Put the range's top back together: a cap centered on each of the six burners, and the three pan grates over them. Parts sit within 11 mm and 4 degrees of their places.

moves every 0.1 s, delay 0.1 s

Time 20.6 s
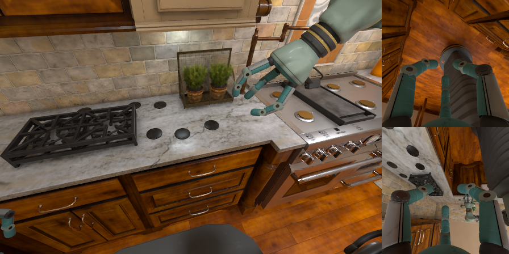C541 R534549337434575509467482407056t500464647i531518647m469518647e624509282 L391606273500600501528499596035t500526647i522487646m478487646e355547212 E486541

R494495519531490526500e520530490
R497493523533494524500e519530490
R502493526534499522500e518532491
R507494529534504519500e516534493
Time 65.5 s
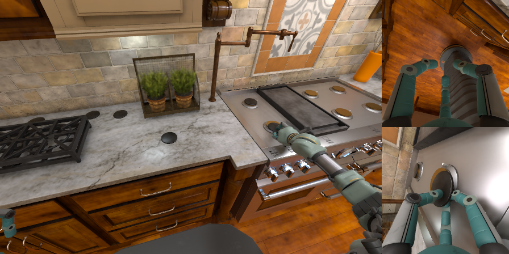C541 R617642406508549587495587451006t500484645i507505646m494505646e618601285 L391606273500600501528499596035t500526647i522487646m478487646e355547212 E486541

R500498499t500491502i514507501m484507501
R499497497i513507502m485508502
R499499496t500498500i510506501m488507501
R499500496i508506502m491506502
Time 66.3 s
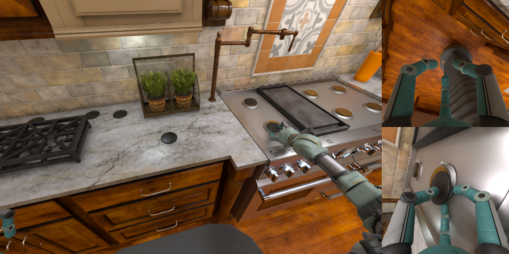C541 R616641402508550586495587451036t500477647i523512647m475513647e620601281 L391606273500600501528499596035t500526647i522487646m478487646e355547212 E486541

R498498478m503501501
R499495484499501500500i498504501m504498500
R500493496i499505500m503498499
R502494508i499506500m502498499
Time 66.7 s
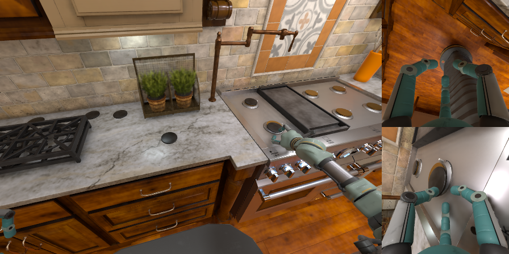C541 R616640397508550586496586450031t500477647i520510647m479513647e622601277 L391606273500600501528499596035t500526647i522487646m478487646e355547212 E486541

R502496518
R502497523i500500499
R501498523
R502497521i500498500
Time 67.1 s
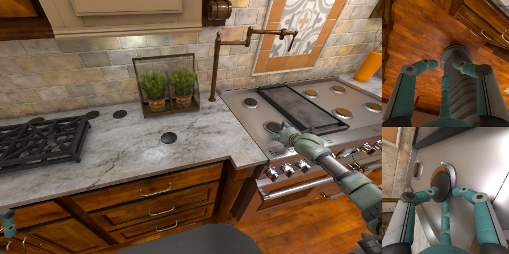C541 R616640403508550586495586450031t500477647i520513646m480512647e620600283 L391606273500600501528499596035t500526647i522487646m478487646e355547212 E486541

R502497516
hold
R500495496
R499488480
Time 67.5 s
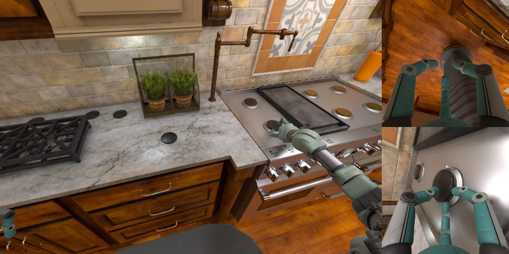C541 R617639407508550586495586450031t500477647i520512647m480512646e618599287 L391606273500600501528499596035t500526647i522487646m478487646e355547212 E486541

R497478465e521493469
R496464453e529484459
R489458446500498500500e532476457
R479457444500494500500e532469459
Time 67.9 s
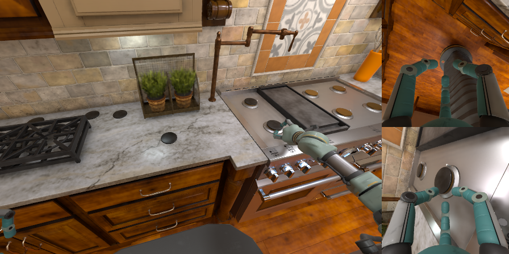C541 R616630394508550586495586450030t500477647i520512647m480512646e627595275 L391606273500600501528499596035t500526647i522487646m478487646e355547211 E486541

R465465446500490500500
R453475450499486500500
R445482454499484500500e514481477
R441487456499482500500e509486482
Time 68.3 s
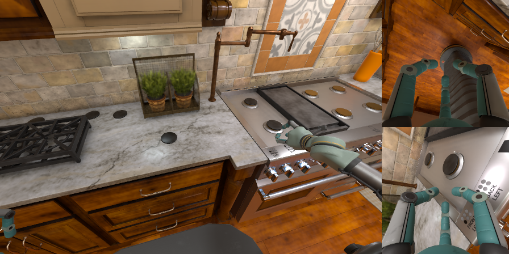C541 R602621378497551586502586449030t500477647i520512647m480512646e634586264 L391606273500600501528499596035t500526647i522487646m478487646e355547212 E486541

R440489457499482500500e507490485
R440490456499481500500e505490489
R440490457498482500500e505491493
R440490457498481500500
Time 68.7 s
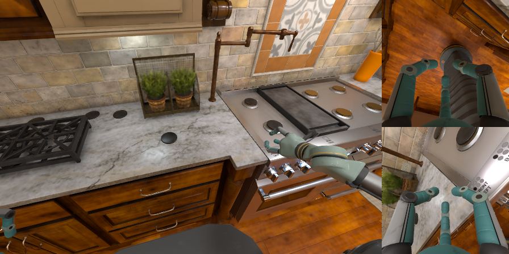C541 R582618364480552583513586450030t500477647i520512647m480512646e636583259 L391606273500600501528499596035t500526647i522487646m478487646e355547212 E486541

R445490461499483500500
R454492467499485500500
R468494477500490501500
R483496487
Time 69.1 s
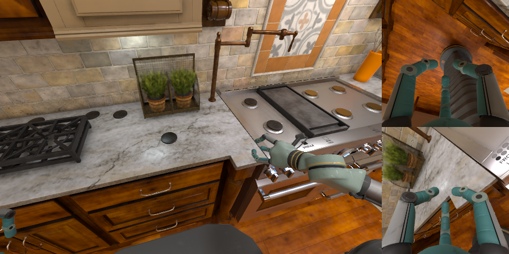C541 R565615353466553578522585452030t500477647i520512647m480512646e637581260 L391606273500600501528499596035t500526647i522487646m478487646e355547212 E486541

hold
R499498498500499500500
hold
hold
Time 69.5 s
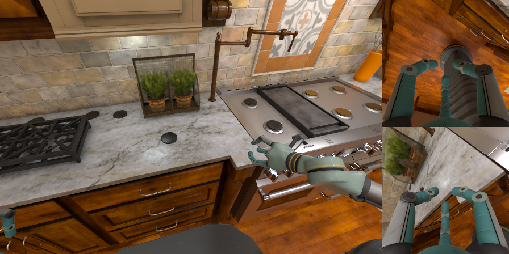C541 R563615351464553577522585452030t500477647i520512647m480512646e637580260 L391606273500600501528499596035t500526647i522487646m478487646e355547212 E486541

hold
B503505501
B509513503
B517523505
